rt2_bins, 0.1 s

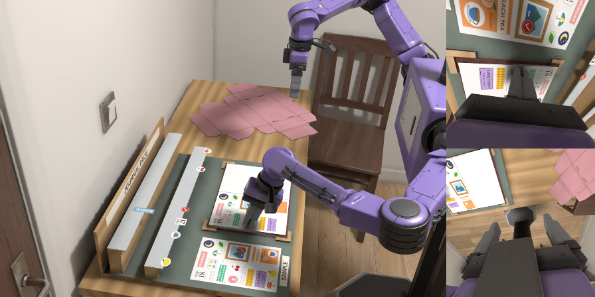R 459 -80 285, 0 0 -100, 0 -100 0, 94. L 541 285 50, 32 1 -95, 95 0 32, 5. Base. Camera 455 1256 919, 14 -82 -55, -98 -18 2

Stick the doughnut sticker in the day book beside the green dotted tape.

0 128 128 128 128 128 128 0 128 128 127 128 142 128 227 128 128 128
